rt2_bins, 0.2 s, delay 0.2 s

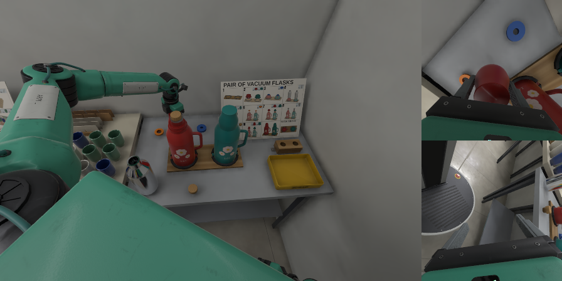R 218 -59 -6, -5 73 -68, 32 65 69, 110. L 617 487 117, -1 1 -100, -32 -95 0, 74. Base. Head 27 50. Camera 122 37 734, 57 29 -77, 45 -89 0

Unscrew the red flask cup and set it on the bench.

0 128 128 128 128 128 128 0 128 129 104 128 127 108 107 128 128 128 128 128
